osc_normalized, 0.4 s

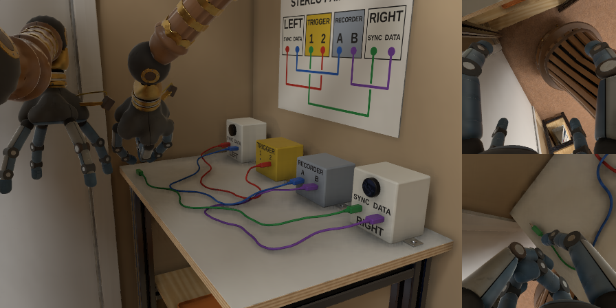R 513 258 858, 22 53 -82, -31 -76 -58, 0, tips 0 19 149, 20 0 179, 0 -24 109, -20 0 179. L 313 248 861, -7 -15 -99, 11 -98 14, 195, tips 0 110 179, 110 0 179, 0 -110 179, -110 0 179. Base. Camera 1 -575 1127, 68 69 -26, 71 -70 0

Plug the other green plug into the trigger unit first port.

[0.070, 0.149, -0.139, 0.000, 0.004, 0.127, 1.00, 0.000, 0.004, -0.009, 0.000, 0.000, 0.000, 0.000, 0.000, 0.000, 0.000, 0.000, 0.000, 0.000, 0.000, 0.000, 0.000, 0.000, 0.000, -1.00, 0.000, 0.000, 0.000, 0.000, 0.000, 0.000, 0.000, 0.000, 0.000, 0.000, 0.000, 0.000, 0.000, 0.000, 0.000]
